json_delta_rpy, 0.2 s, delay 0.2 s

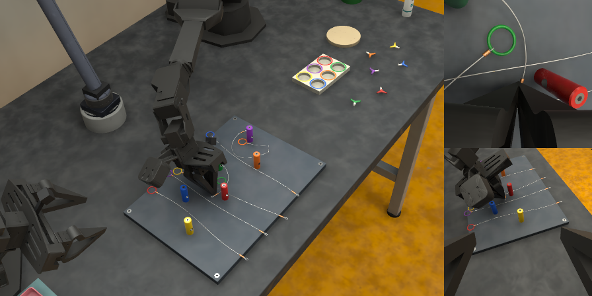R 306 -329 193, 30 76 -58, 91 -40 -6, 66. L 355 -82 13, 38 -4 -92, 91 -16 39, 0. Camera 759 -598 819, -40 56 -72, 85 52 -7

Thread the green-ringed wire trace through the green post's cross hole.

{}
